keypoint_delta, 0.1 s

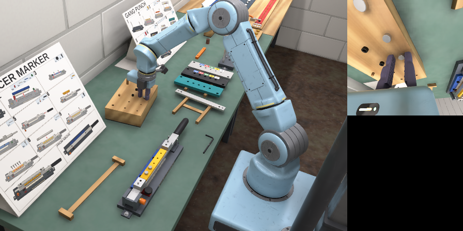R -39 787 1104, 0 100 0, 87 0 -50, 21. Base. Camera 1717, 5 62 78, 100 -9 0

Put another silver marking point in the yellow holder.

R500500500518500490482500510
